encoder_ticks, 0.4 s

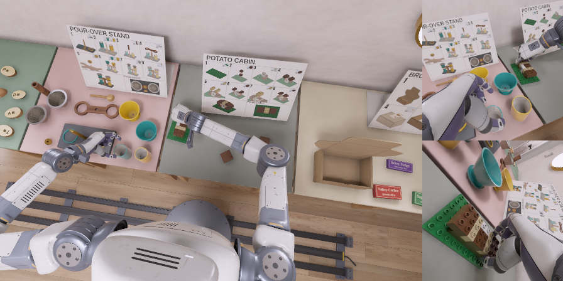R joints 61 7 -94 70 44 -32 -10, 586 121 842, 44 -5 -90, 14 99 1, 28, tips 14 15 124, 15 72 125, 6 45 63, -10 43 55, -22 42 51. L joints -67 70 39 123 88 -27 15, 370 352 952, 0 -49 -87, -100 1 0, 39, tips 15 -10 124, 15 -85 125, 6 -43 74, -10 -40 66, -22 -39 59. Torso joints 784. Base. Camera 198 -68 1904, 26 4 -96, 15 -99 0
2745,2132,977,2847,2552,1685,1934,28,14,15,124,15,72,125,6,45,63,-10,43,55,-22,42,51,1289,2846,2487,3444,3046,1744,2218,39,15,-10,124,15,-85,125,6,-43,74,-10,-40,66,-22,-39,59,784,0,0,2048

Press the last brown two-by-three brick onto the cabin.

2746,2132,975,2847,2556,1683,1931,40,14,7,124,16,84,125,6,44,68,-10,41,59,-22,41,55,1289,2845,2488,3444,3046,1743,2218,40,15,-10,124,15,-85,125,6,-43,74,-10,-40,66,-21,-39,59,784,0,0,2048
